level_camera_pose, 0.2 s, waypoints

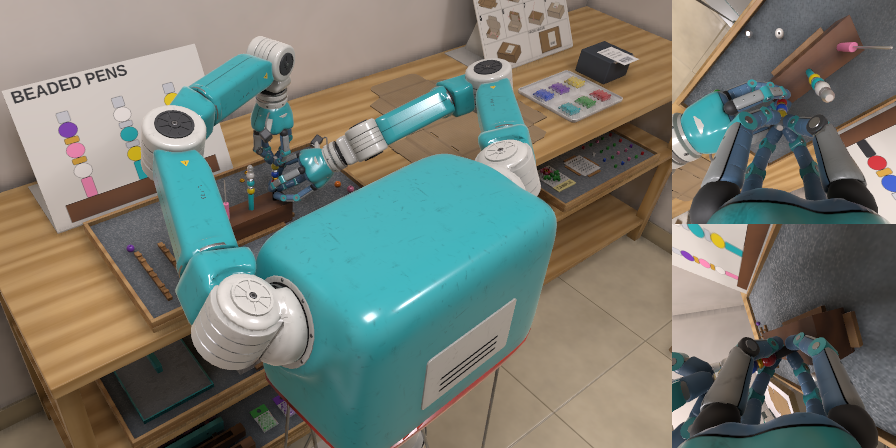R -79 830 1087, -84 54 -9, 45 59 -67, 11, tips 0 -10 123, 11 0 124, 0 14 124, -13 0 123. L -85 752 1086, 1 100 0, -74 1 -67, 6, tips 0 8 123, 14 0 123, 0 -11 123, -6 0 123. Base. Camera 930, 4 65 76, 100 -6 0
R480707522416554491545559433011t500500500i500500500m500500500r500500500 L479688522501600500426501433006t500500500i500500500m500500500r500500500 B500500500

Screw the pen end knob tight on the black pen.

R480707522416554491544559432000t500507496i489502495m502488494r510503495 L479688522501600500400501507000t500492496i487500493m500513494r510500494
